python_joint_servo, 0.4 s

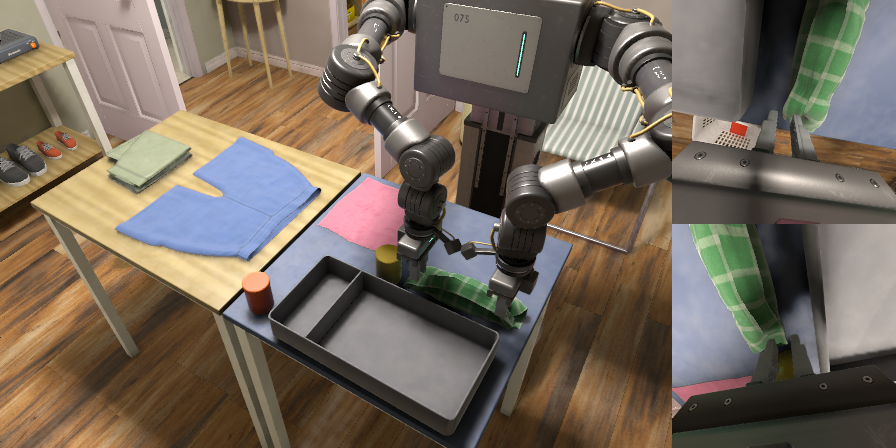R joints 91 -10 -115 73 -66 8 86, 509 45 73, 0 0 -100, 100 -2 0, 20. L joints 95 29 -120 101 -62 -1 70, 509 236 75, 0 0 -100, -100 2 0, 20. Torso joints 769. Camera 1206 373 913, -59 -46 -67, -56 82 -7
right.servo_j([1.585, -0.183, -1.999, 1.278, -1.159, 0.131, 1.504])
right.gripper.move(0.020)
left.servo_j([1.663, 0.505, -2.096, 1.768, -1.084, -0.012, 1.221])
left.gripper.move(0.020)
torso.move(0.769)

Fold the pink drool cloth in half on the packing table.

right.servo_j([1.678, -0.011, -1.946, 1.571, -1.191, 0.105, 1.601])
right.gripper.move(0.033)
left.servo_j([1.723, 0.400, -2.022, 1.855, -1.159, 0.027, 1.412])
left.gripper.move(0.033)
torso.move(0.767)
